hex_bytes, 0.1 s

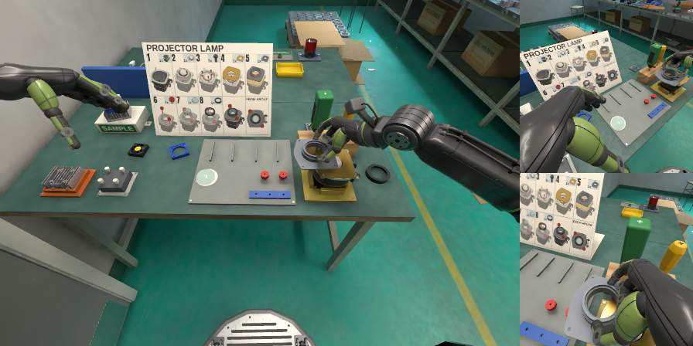R 151 420 425, -53 85 1, 2 0 100, 38, tips 15 11 118, 15 83 118, 6 45 63, -10 43 56, -22 42 51. L -298 266 337, 54 82 -21, -35 -1 -94, 96, tips 15 12 123, 21 -106 124, 4 -106 125, -13 -107 122, -28 -104 102. Base. Head -1 51. Camera 553, 0 78 63, 100 0 0

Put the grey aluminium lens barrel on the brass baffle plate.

7547F27917F67FD81DC1E800800800800800800800800800800800800800800800800800800800800800000800800800800800800800800800800800800800800800800800800800800
